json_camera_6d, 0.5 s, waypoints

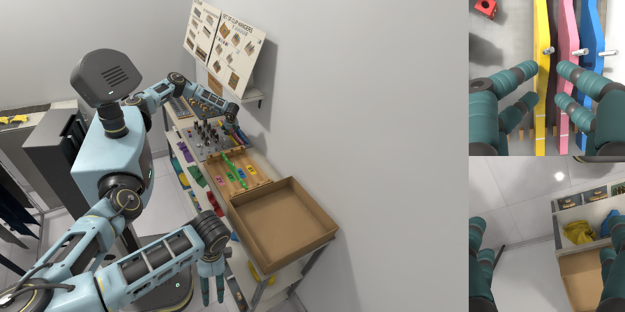R -67 320 623, -7 74 67, -20 -67 71, 112, tips 19 -66 131, 19 66 131, -19 66 131, -19 -66 131. L -26 -156 1386, -5 35 94, 87 -44 21, 16, tips 19 17 131, 19 -16 131, -19 -16 131, -19 16 131. Base. Camera 874, 7 -74 -67
{"right": {"position": [-0.067, 0.320, 0.623], "rotation": [-0.976, 0.084, -0.199, -0.204, -0.671, 0.713], "gripper": 0.112, "thumb": [0.019, -0.066, 0.131], "index": [0.019, 0.066, 0.131], "middle": [-0.019, 0.066, 0.131], "ring": [-0.019, -0.066, 0.131]}, "left": {"position": [-0.026, -0.156, 1.386], "rotation": [-0.484, -0.828, 0.282, 0.873, -0.438, 0.214], "gripper": 0.016, "thumb": [0.019, 0.017, 0.131], "index": [0.019, -0.016, 0.131], "middle": [-0.019, -0.016, 0.131], "ring": [-0.019, 0.016, 0.131]}, "base": [0.000, 0.000, 0.000]}

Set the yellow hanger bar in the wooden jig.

{"right": {"position": [-0.067, 0.320, 0.623], "rotation": [-0.976, 0.085, -0.199, -0.204, -0.671, 0.713], "gripper": 0.112, "thumb": [0.019, -0.066, 0.131], "index": [0.019, 0.066, 0.131], "middle": [-0.019, 0.066, 0.131], "ring": [-0.019, -0.066, 0.131]}, "left": {"position": [-0.028, -0.140, 1.402], "rotation": [-0.484, -0.828, 0.282, 0.873, -0.438, 0.213], "gripper": 0.007, "thumb": [0.019, 0.012, 0.131], "index": [0.019, -0.012, 0.131], "middle": [-0.019, -0.010, 0.131], "ring": [-0.019, 0.012, 0.131]}, "base": [0.000, 0.000, 0.000]}
